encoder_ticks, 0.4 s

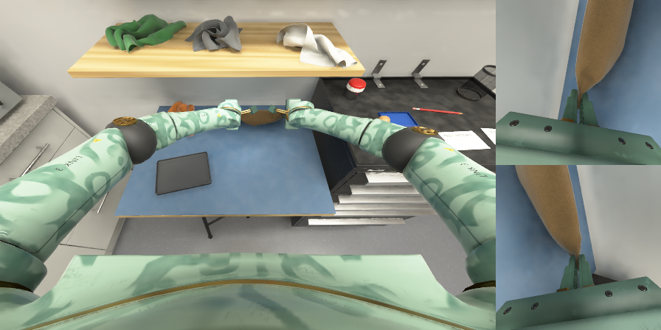R joints 71 22 -89 61 35 -48 -6, 710 -172 878, 77 1 -64, 64 0 77, 5. L joints 74 5 -99 49 39 -51 4, 708 60 876, 77 0 -64, -64 0 -77, 6. Torso joints 359. Base. Head 0 58. Camera 128 0 1381, 53 0 -85, 0 -100 0
2853,2301,1031,2746,2448,1505,1983,5,2895,2100,927,2601,2490,1464,2090,6,359,0,0,2048,2047,2708

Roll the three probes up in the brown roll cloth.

2850,2304,1032,2753,2445,1500,1988,7,2894,2103,928,2608,2495,1458,2089,6,359,0,0,2048,2047,2708
